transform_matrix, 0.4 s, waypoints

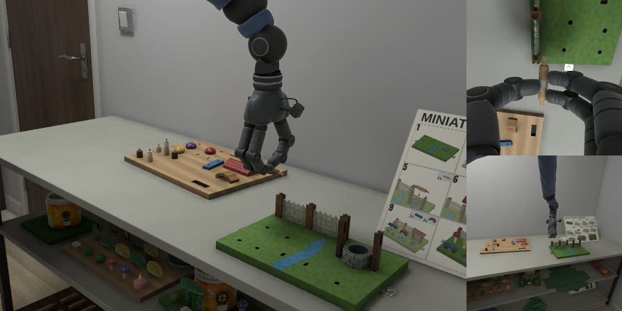R 341 -986 129, 6 -2 -100, -95 29 -6, 6, tips 0 -17 159, 15 12 160, -15 12 160. Base. Camera -589 -1389 475, 85 44 -30, 47 -88 2
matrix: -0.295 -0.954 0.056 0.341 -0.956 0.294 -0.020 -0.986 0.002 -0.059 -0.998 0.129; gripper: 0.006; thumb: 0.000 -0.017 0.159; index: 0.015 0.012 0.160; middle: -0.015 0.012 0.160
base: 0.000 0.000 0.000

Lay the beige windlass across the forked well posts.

matrix: -0.268 -0.962 0.055 0.280 -0.963 0.267 -0.029 -1.125 0.013 -0.061 -0.998 0.126; gripper: 0.000; thumb: 0.000 -0.012 0.156; index: 0.015 0.009 0.159; middle: -0.015 0.009 0.159
